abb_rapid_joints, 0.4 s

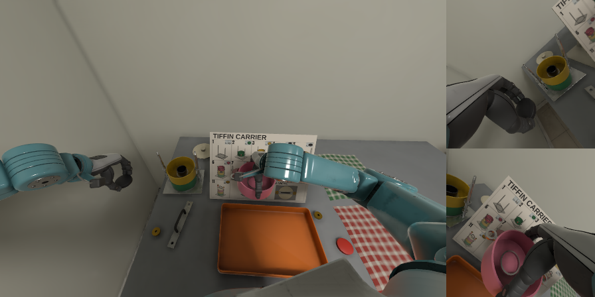R joints 45 44 -52 141 26 -114 81, 391 -203 210, 0 -1 -100, 95 -31 0, 96, tips 16 -24 117, 22 110 121, 4 109 125. L joints 94 60 -100 119 54 -56 55, 489 225 217, 0 -1 -100, -96 27 0, 45, tips 15 -16 124, 21 -77 126, 4 -77 125. Torso joints 350. Base. Head -15 44. Camera 134 -20 630, 69 -19 -70, -26 -97 0
T_ROB_R: MoveAbsJ [45.1,44.4,-52.2,141.0,25.5,-113.7,80.7], vmax, fine, tool0;
T_ROB_R: g_MoveTo 96.0;
T_ROB_R: Set_thumb [15.9,-24.0,117.1];
T_ROB_R: Set_index [21.5,110.1,120.7];
T_ROB_R: Set_middle [4.2,108.9,124.6];
T_ROB_L: MoveAbsJ [94.4,60.3,-100.2,119.0,54.3,-55.7,55.3], vmax, fine, tool0;
T_ROB_L: g_MoveTo 45.3;
T_ROB_L: Set_thumb [14.9,-16.4,124.2];
T_ROB_L: Set_index [21.0,-76.7,125.7];
T_ROB_L: Set_middle [4.0,-76.6,125.3];
Set_torso [350.2];
Set_base [0.0,0.0,0.0];
Set_head [-15.0,44.0];

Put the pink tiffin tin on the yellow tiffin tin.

T_ROB_R: MoveAbsJ [45.1,44.6,-52.1,141.2,25.6,-113.7,80.7], vmax, fine, tool0;
T_ROB_R: Set_thumb [13.0,-8.0,122.1];
T_ROB_R: Set_index [19.5,87.8,125.7];
T_ROB_R: Set_middle [5.8,92.2,126.5];
T_ROB_L: MoveAbsJ [94.4,60.3,-100.2,119.1,54.2,-55.8,55.5], vmax, fine, tool0;
T_ROB_L: g_MoveTo 30.4;
T_ROB_L: Set_thumb [15.0,-23.1,123.4];
T_ROB_L: Set_index [20.6,-72.4,125.3];
T_ROB_L: Set_middle [4.1,-73.8,124.4];
Set_base [13.4,42.4,-0.2];
